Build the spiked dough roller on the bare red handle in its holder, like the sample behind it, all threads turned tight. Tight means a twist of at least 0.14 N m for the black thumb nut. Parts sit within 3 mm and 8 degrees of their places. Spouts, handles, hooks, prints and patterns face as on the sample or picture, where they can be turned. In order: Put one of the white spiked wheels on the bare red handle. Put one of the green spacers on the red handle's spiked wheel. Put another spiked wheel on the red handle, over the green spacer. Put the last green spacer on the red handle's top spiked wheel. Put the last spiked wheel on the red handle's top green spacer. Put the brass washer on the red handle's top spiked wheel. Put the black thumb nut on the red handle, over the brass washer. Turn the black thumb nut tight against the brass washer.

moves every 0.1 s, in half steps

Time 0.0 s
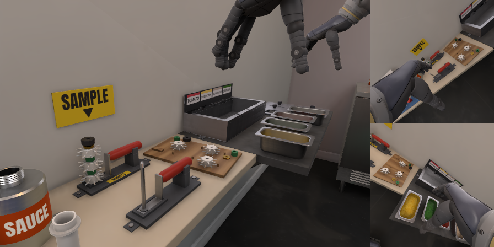C517 R598511434500600500424500565096t515488623i521606624m504606625r487607622l472604602e625506359 L531507348500600500575500434096t515512623i521394624m504394625r487393622l472396602e561503270

R504500500 L504498500
B503496497
B509486488
B517474476
R504502514 B525463467
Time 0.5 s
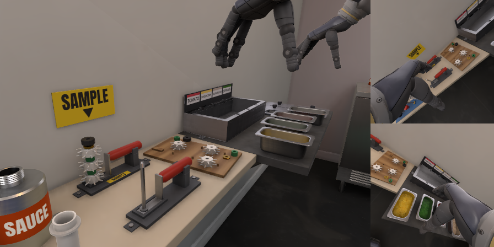C517 R604511446500600501428499569096t515488623i521606624m504606625r487607622l472604602e627506368 L532507363500600501572500431096t515512623i521394624m504394625r487393622l472396602e560502281

B529456461
B530453459
B528456461
B524464468
B516475477
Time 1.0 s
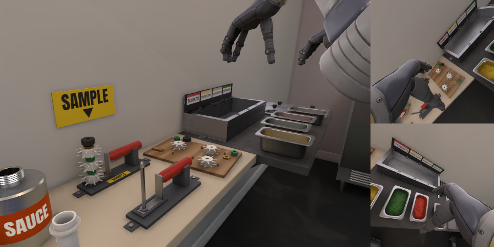C517 R625511484500600500438500578096t515488623i521606624m504606625r487607622l472604602e636506401 L543507412500600499562500421096t515512623i521394624m504394625r487393622l472396602e558503325

B508488488
hold
hold
hold
hold
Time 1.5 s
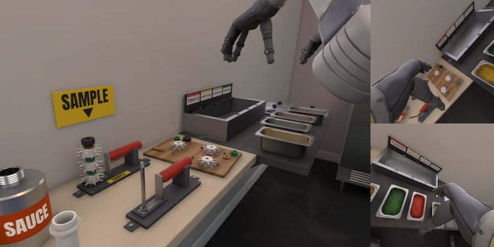C517 R626511484500600501439500579096t515488623i521606624m504606625r487607622l472604602e638506405 L543507413500600500561500421096t515512623i521394624m504394625r487393622l472396602e558503330

hold
hold
hold
hold
hold
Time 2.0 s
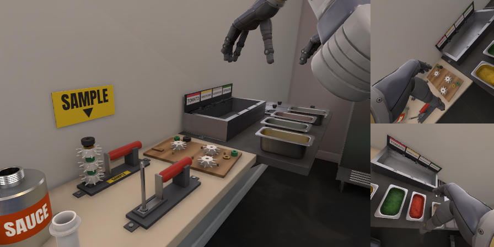C517 R626511485500600500439500579096t515488623i521606624m504606625r487607622l472604602e638506406 L543507414500600500561500421096t515512623i521394624m504394625r487393622l472396602e558503331

hold
Lm500503500
Li498500500m500520498r500513502l500503502
Li496500500m500547483r500540494l502524507
Li495500500m502556459r502561468l506556494
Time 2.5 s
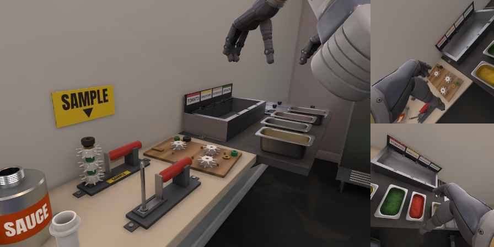C517 R626511485500600500439500579096t515488623i521606624m504606625r487607622l472604602e638506406 L543507414500600500561500421085t515512623i518395624m504429617r487421620l473410608e558503331

Lm502540454r503552450l507561465
Li498500500m502516467r502525452l504539454
Lr501505473l502510464
Lm500501496l500500488
Lt500499500i500502500l501499494
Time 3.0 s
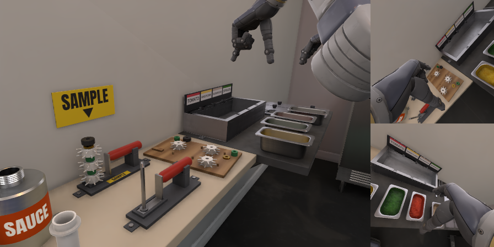C517 R626511485500600500439500579096t515488623i521606624m504606625r487607622l472604602e638506406 L543507414500600500561500421071t515512623i516395624m506457575r490460567l478462562e558503331

L496512498502502498500t500490501i500510501m500500499
L488532496504504496500t500487501i500512501
L476556495506504492500t500485501i500515501
L468576493508506488500t500487500i500514500
L464588493508508486500t500487500i500513500e524578481
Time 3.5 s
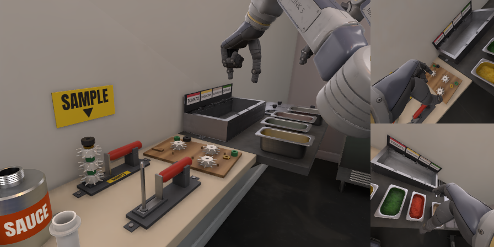C517 R626511485500600500439500579096t515488623i521606624m504606625r487607622l472604602e638506406 L537521413508600505557499418043t515494624i516415625m506456574r490460566l479461559e560514329

L462590493510508486500i500507500e526570485
L462590493510508486500t500486499i500513499m500500498r500500499l500500499
L462590491510508488500t500497500i500504500m501500500r500499500l500500501
L462590491508508488500t500498500m500500501r500499500
L462590493508508488500m500500501r500500501l500500501e518544510
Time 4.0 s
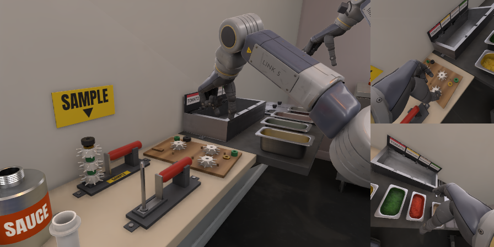C517 R626511485500600500439500579096t515488623i521606624m504606625r487607622l472604602e638506406 L526546411522597511550499414028t515484624i516424625m506457574r490459566l479461560e567532327

L464586495510508488500e514536512
L468582493508508488500e512532516
L474578495506506490500e508526518
L478570496506504494500
L486552496504504496500
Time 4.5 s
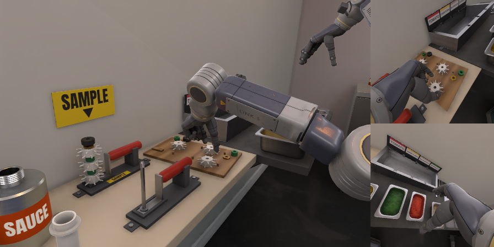C517 R626511485500600500439500579096t515488623i521606624m504606625r487607622l472604602e638506406 L519568410533593516545500411028t515484624i516424625m506456574r490460567l478461560e570541331

L492532498
L498518498
L502510500500500500500
L502504500
L502500500
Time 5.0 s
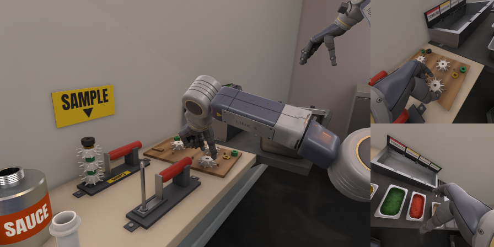C517 R626511485500600500439500579096t515488623i521606624m504606625r487607622l472604602e638506406 L518572410534593516544500410028t515484624i516424625m506456574r490460567l478461560e571542333

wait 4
L506496500
hold
hold
hold
L502508500
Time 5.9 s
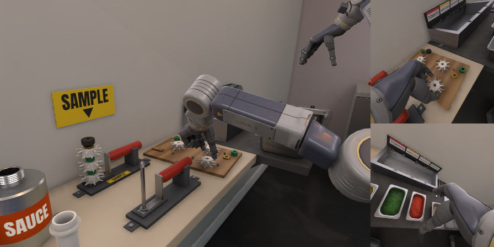C517 R626511485500600500439500579096t515488623i521606624m504606625r487607622l472604602e638506406 L518572410533593516544500410028t515484624i516424625m506456574r490460567l478461560e571542333

L502520502
L502522502
L502518500t500496500i500503500
L502512500t500488500i500511500
L502508500t500495500i500504500m500500499r500500499l500500499
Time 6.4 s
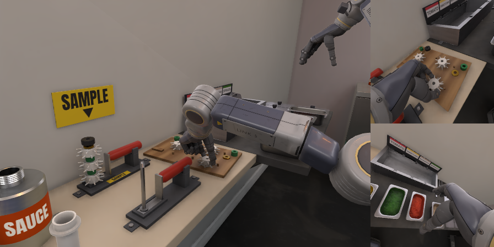C517 R626511485500600500439500579096t515488623i521606624m504606625r487607622l472604602e638506406 L518577410533593516544500410019t515477624i516429625m506457574r490460567l478461560e572544334

L502504500m499500500
Lt500496500i500499500m500500501
Lt500496500
Li499499500
Lt500499500i500502500m500500499
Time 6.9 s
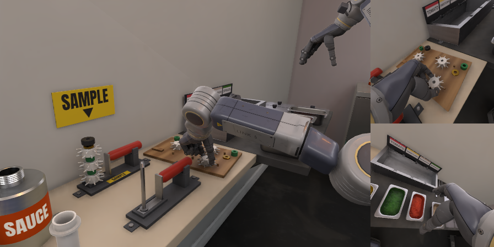C517 R626511485500600500439500579096t515488623i521606624m504606625r487607622l472604602e638506406 L518578410533593516544500410017t515475624i515428625m506457575r490460566l478461559e572545334

Lt500495499i500507499m500500498r500500499l501500499
L504494500i500506499m500500497r500500497l501499497
L504476500i500506499m500500497
L500450496500498500500t500495499m500500497r500500497e488478490
L494426486500494500500m500500497r500500497l500500498e484468484
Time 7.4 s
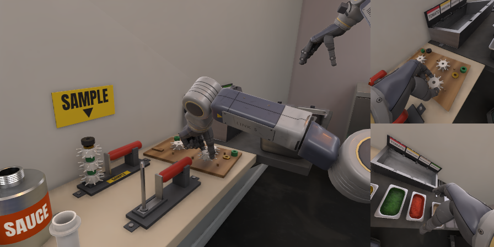C517 R626511485500600500439500579096t515488623i521606624m504606625r487607622l472604602e638506406 L517571410533593517545500411016t515474624i515430625m506457571r490460562l479460556e571543333

L485412472500488500500m500500497e486464480
L473420453500478500500m500500497r500499498l500499498e493468474
L461438435500470500500e501474468
L454460427500466500500e507482466
L452472425500464500500
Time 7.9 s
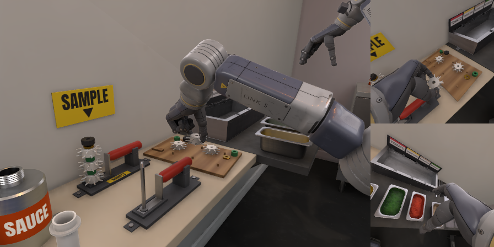C517 R626511485500600500439500579096t515488623i521606624m504606625r487607622l472604602e638506406 L507554395528593524566500425016t515474624i515430625m506457567r490459560l479459554e570535325

L452478425500464500500
L454480425500466500500
L454478425500466502500
L454478423500464502500e505482476
L454480425500464500500e505478476
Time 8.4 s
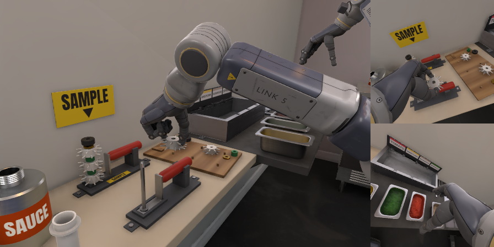C517 R626511485500600500439500579096t515488623i521606624m504606625r487607622l472604602e638506406 L495549376519593532585500448016t515474624i515430625m506457567r490459560l479459554e573532318

L454480425500464500500
L456484429498466500500
L461488437498470500500
L473496455500478502500i501506499
L483502470500486502500m500499499r500499499
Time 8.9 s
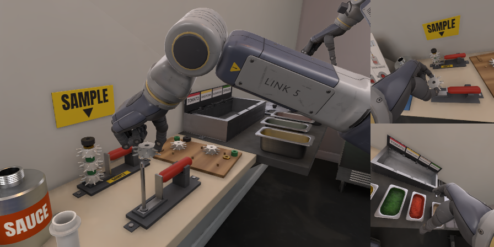C517 R626511485500600500439500579096t515488623i521606624m504606625r487607622l472604602e638506406 L482547358509593536597500476016t515474624i515430625m506457567r490459560l479459554e573528315

L492506484500492500500
L500504494500496500500t501494499
L502502498
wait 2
L504498500
hold
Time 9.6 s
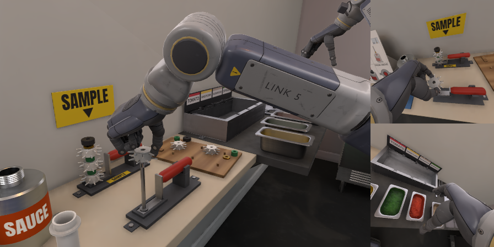C517 R626511485500600500439500579096t515488623i521606624m504606625r487607622l472604602e638506406 L481548357508593537598500478016t515474624i515430625m506456566r490458559l479459554e573528315

L502504500
L500508500500500498500
L500512500
L500516500
L502522500
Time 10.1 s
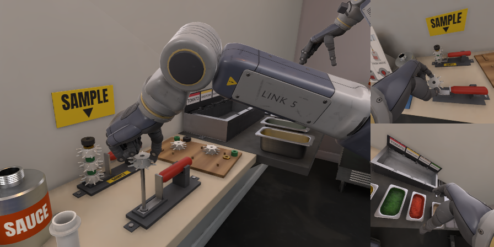C517 R626511485500600500439500579096t515488623i521606624m504606625r487607622l472604602e638506406 L481551357509593537598499478016t515474624i515430625m506456566r490458559l479459554e573529316

L504530500e506512500
L504542500e508516502
L504552500e510524506
L502558500e508526510
L502560500e508526510
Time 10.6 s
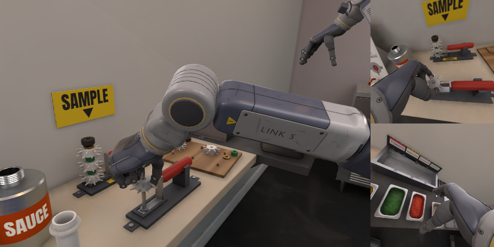C517 R626511485500600500439500579096t515488623i521606624m504606625r487607622l472604602e638506406 L481564357509593537598499478016t515474624i515430625m506456566r490458559l479459554e576535317

L504554500
L504550500t500496499i500504499
L502536500t500499500i500501500
L502522500t500501500i500499500
Lt500502500i500498500
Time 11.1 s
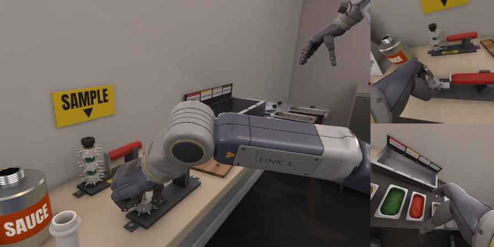C517 R626511485500600500439500579096t515488623i521606624m504606625r487607622l472604602e638506406 L481576357509593537598499478018t515475624i515429625m506456566r490458559l479459554e577540319

L504500500t500503500i500497500
Lt500504500i500495500
Lt500512500i500492500m500501504r500501503l500501502
Lt500510500i500495500m500501505r500501505l500502503
Lt500506500i500497500m500500506
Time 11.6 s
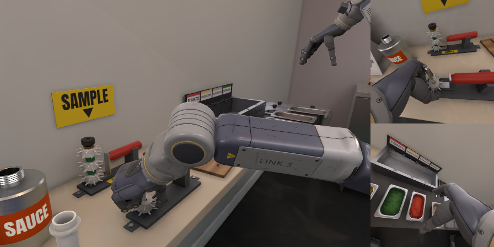C517 R626511485500600500439500579096t515488623i521606624m504606625r487607622l472604602e638506406 L481576357509593537598499478031t515485624i515421625m506457570r490459563l478461556e578540319

Lm500500504r500501503l501501503
L502494500m500500503r500500502
L502472500
L502446500502500500500l500500501
L502418500
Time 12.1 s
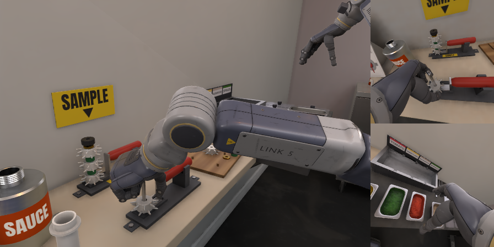C517 R626511485500600500439500579096t515488623i521606624m504606625r487607622l472604602e638506406 L481569357509592537598499479032t515486624i515421625m506457574r490459565l479461559e577538318

L504400504t500496500i500504500r500501501e484454484
L506402522500494500500t500495500i500505500
L511420544500488500500t500495500i500505500
L516460576500480500500t500495500i500505500
L518498598498474500500t500496500i500505500
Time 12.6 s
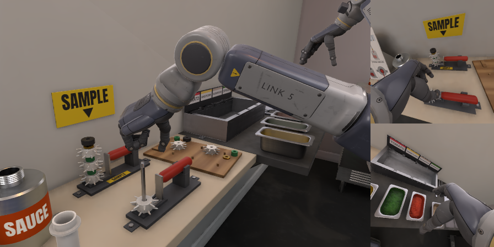C517 R626511485500600500439500579096t515488623i521606624m504606625r487607622l472604602e638506406 L483550369505593538599499490023t515480625i515427625m506457574r491460566l479461559e573531317

L518518608500472500500t500499500i500502500
L518518608500470500500t501494499i501507499m500500499r499499498l500499499e481512538
L518518610500470500500t500498500i500502500m499500500r499500500l500499500e475506545
L518518608500470500500t500494499i500506499m500500499r500500499l500500499e471504557
L520518608500470500500t499501500i499498500m500500501r500500501l500500501e469502567
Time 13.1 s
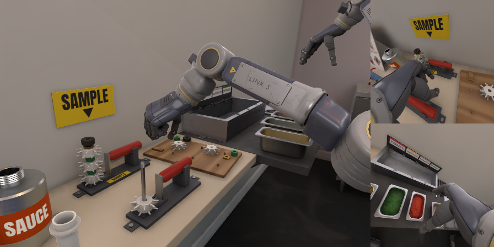C517 R626511485500600500439500579096t515488623i521606624m504606625r487607622l472604602e638506406 L487556399495593537598499517014t515474624i515433625m506457573r490460566l478461559e568534328

L520518608500470500500t500501500e468498577
L518518608500470502500e468496587
L518518608500470502500e472492597
L518516608500470500500e476486605
L518516608500470500500t500501500e483480612
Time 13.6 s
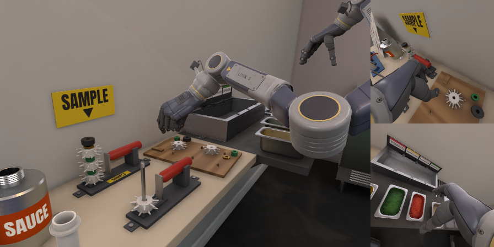C517 R626511485500600500439500579096t515488623i521606624m504606625r487607622l472604602e638506406 L490561425485593534591499541017t515476624i515430625m506457574r490460566l478461559e560533352

L518518606500472500500
L518520602500474500500
L518524594500474502500
L516526580500478502500
L511524556500484500500
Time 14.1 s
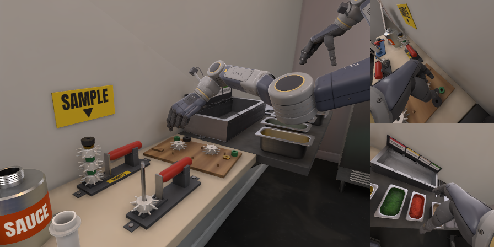C517 R626511485500600500439500579096t515488623i521606624m504606625r487607622l472604602e638506406 L494568453477593529577500563018t515477624i515430625m506457574r490460566l478461559e562527383

L509522532500490500500
L506516514
L504510504
L502504500
hold
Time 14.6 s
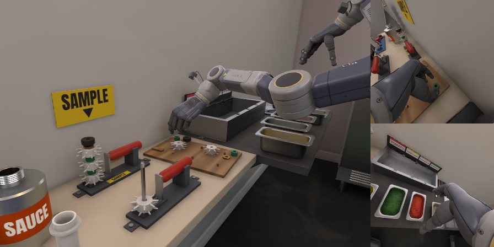C517 R626511485500600500439500579096t515488623i521606624m504606625r487607622l472604602e638506406 L494572456476593528575500566018t515477624i515430625m506457574r490460566l478461559e565526390

hold
L504512500
L502526500
L502528500
L502520500t500496500i500503500
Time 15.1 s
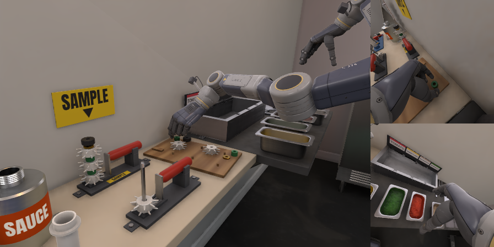C517 R626511485500600500439500579096t515488623i521606624m504606625r487607622l472604602e638506406 L494577457476593528576500565018t515477624i515430625m506457574r490460566l478461559e566528391

L504514498t500492500i500507500
L504508498t500496500i500503500m500500499r500500499
Lm500499500r500500499
Lt500497500i500504500m500499500r501500500
L504498500i500504500m500500501r500500501
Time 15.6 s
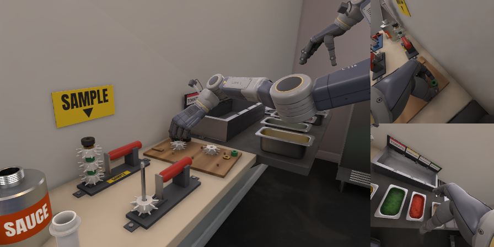C517 R626511485500600500439500579096t515488623i521606624m504606625r487607622l472604602e638506406 L494579456476593528576500565009t515470624i515436625m506456574r490460566l478461559e566529391

hold
Lt500499500
L502498498t500494498i501506498m500500498r500500498l501500499
Lt501489497i502511497m500500497r500500497l501500497
Lt501488496i502511496m500500497
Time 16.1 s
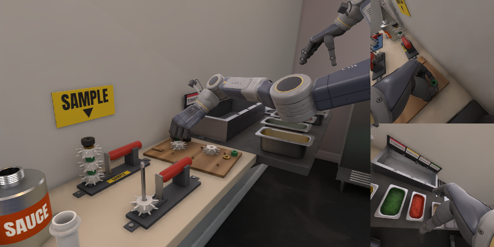C517 R626511485500600500439500579096t515488623i521606624m504606625r487607622l472604602e638506406 L494579456476593528576500565006t515469624i516438625m506456573r490460564l479461558e567529391

L504484498i502511497m500500497r500500497
L504462498m500500497r500500497l501500498
L500438486500504502500m500500497l501500498e479480476
L497420464500508500500i501512496m500500497r500500497l500500498
L493426436500516500500m500500497l500500498
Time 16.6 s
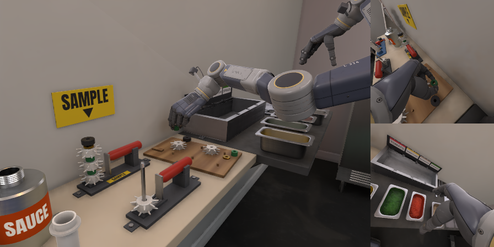C517 R626511485500600500439500579096t515488623i521606624m504606625r487607622l472604602e638506406 L494567453476593529577500563006t516468624i516438625m507456569r490460561l479461555e562526385

L490450412500524500500
L488472396500528500500m500500497r500499497l500499498
L488478392500528500500e497524380
L488478394500528500500e505516386
L488478394500530498500i502511497m500499498r500499499l500499499e516514394
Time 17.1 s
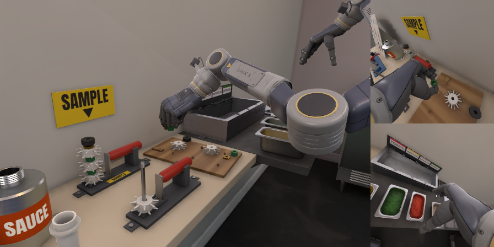C517 R626511485500600500439500579096t515488623i521606624m504606625r487607622l472604602e638506406 L490558424485593534592500540006t516468624i515438625m507456565r490459557l479460552e560531353

L486478394500530500500e522512403
L486480394500528500500e526508409
L488480394500528500500m500500499r499499499l500499499e528504419
L488478394500528500500e530500427
L488478394500530500500e531496435
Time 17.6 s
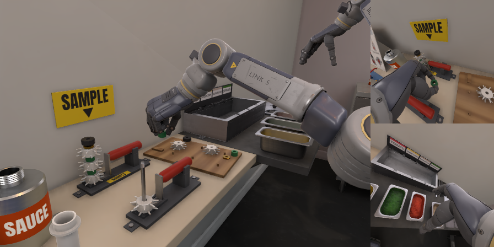C517 R626511485500600500439500579096t515488623i521606624m504606625r487607622l472604602e638505406 L486553395495593537599500514006t516468624i516438625m507455563r490458556l478458551e567533329

L486480392500530500500e527494445
L486480394500528500500e521488454
L486482396500528500500
L488482402500526500500
L490486412500524500500
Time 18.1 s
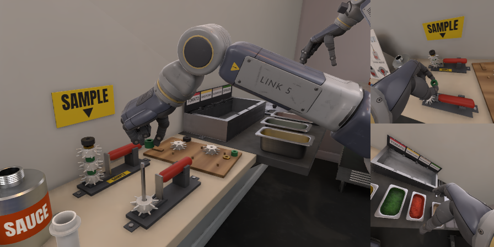C517 R626511485500600500439500579096t515488623i521606624m504606625r487607622l472604602e638506406 L482548367505593537599500488006t516468624i516438625m507455563r490458556l478458551e573530317

L492494430500520500500
L495502450498514502500
L499506472498508502500
L502506486500504500500
L504504494
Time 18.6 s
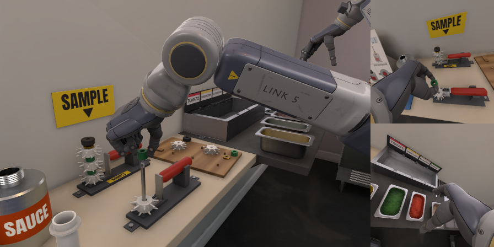C517 R626511485500600500439500579096t515488623i521606624m504606625r487607622l472604602e638506406 L481549357508593537598500479006t516468624i516438625m507455563r490458556l478458551e573529315

L504502498
L502500500
hold
hold
L504502500498500504500
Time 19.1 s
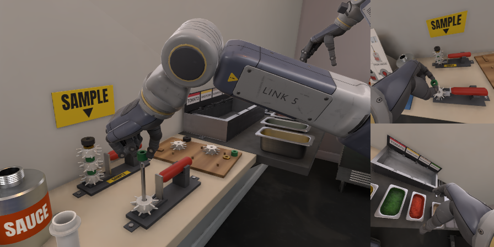C517 R626511485500600500439500579096t515488623i521606624m504606625r487607622l472604602e638506406 L480550357508593536598500479006t516468624i516438625m507455563r490458556l478458551e573529315

L504508500498500506500
L504514500498500504500
L502518500
L502526500
L502536500e506512502
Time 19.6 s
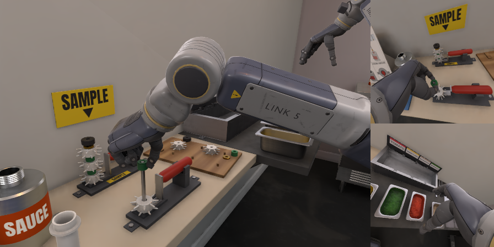C517 R626511485500600500439500579096t515488623i521606624m504606625r487607622l472604602e638506406 L480556357506593535598502478006t516468624i516438625m507455563r490458556l478458551e575532316

L502548500
L504556500
L504556500
L504552500t501492498i501509497r500499500
L504538500t500497499i500503499
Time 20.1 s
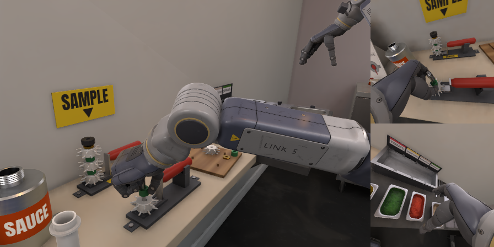C517 R626511485500600500439500579096t515488623i521606624m504606625r487607622l472604602e638506406 L481570357506593535598502479007t516468624i516438625m507455563r490457556l478458551e578539317

L502524500t500501500i500499500r500501500
Lt500502500i500498500r500501500
L502500500t500503500i500497500
Lt500504500i500496500
Li500496500m500500501
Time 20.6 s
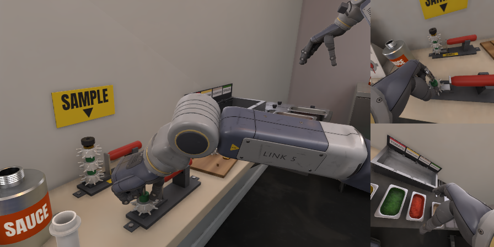C517 R626511485500600500439500579096t515488623i521606624m504606625r487607622l472604602e638506406 L480573357506593535598502479013t516473624i515434625m507455563r490458556l478458551e578540318

Li500497500m500501505r500502503l500501501
Lt500502500i500498500m500502507r500501506l501502505
L504494500m500502508l500502504
L504474500m499500506r500500503l501502506
L502450498t500501501m500500502r500500502e492476488
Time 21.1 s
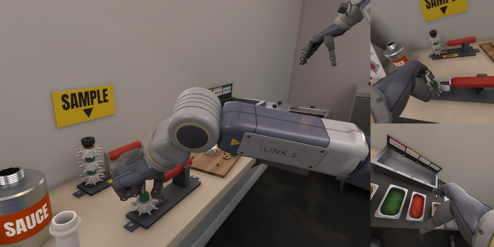C517 R626511485500600500439500579096t515488623i521606624m504606625r487607622l472604602e638506406 L481571357506593535598502479015t515475624i515431625m507457571r490460562l478460556e578540318

L502422498m500500502r500500502l501501504e486462484
L506406504500502500500t500506500i500495500m500499502r500500502e482458488
L519416528500506500500t500508500i500492500m500499502r500500502l500500501e484468494
L531442553500512500500r500500502
L544478575500516500500
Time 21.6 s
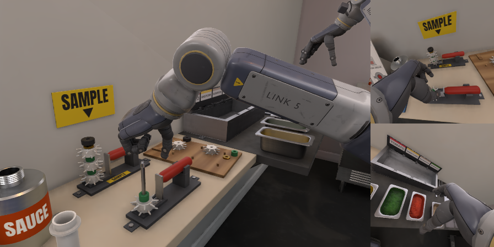C517 R626511485500600500439500579096t515488623i521606624m504606625r487607622l472604602e638506406 L485551365507594535596502473027t515483624i516424625m507456574r490460565l478461559e575532315

L550506587502518500500
L552520589502520498500e500522516
L552520589500520498500e498518518
L554520591500520498500e496518522
L554520591500520498500e495518526
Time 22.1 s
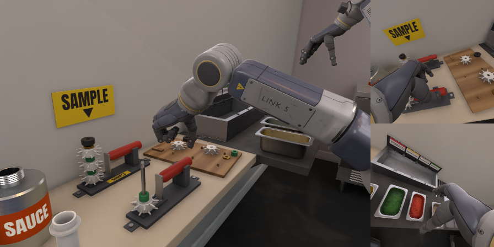C517 R626511485500600500439500579096t515488623i521606624m504606625r487607622l472604602e638505406 L499556389515593533590501456028t515483624i515423625m507456574r490460566l478461559e575537320

L554520591500520498500e493518528
L552520591500520500500e491516530
L552520589502520500500e491514532
L552520589502520500500e489510534
L552522587500518498500e487510536
